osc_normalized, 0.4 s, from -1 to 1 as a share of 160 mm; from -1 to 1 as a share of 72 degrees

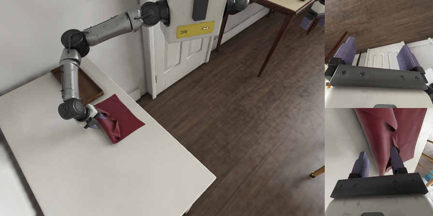R 385 -587 51, -17 39 -91, -38 82 42, 48. L 288 533 313, 0 0 -100, 0 -100 0, 94. Base. Camera 980 -432 860, -58 16 -80, 27 96 0

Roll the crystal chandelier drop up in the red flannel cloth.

[-0.025, 0.059, -0.144, 0.000, 0.000, 0.000, -0.02, 0.000, 0.000, 0.000, 0.000, 0.000, 0.000, -1.00, 0.000, 0.000, 0.000]
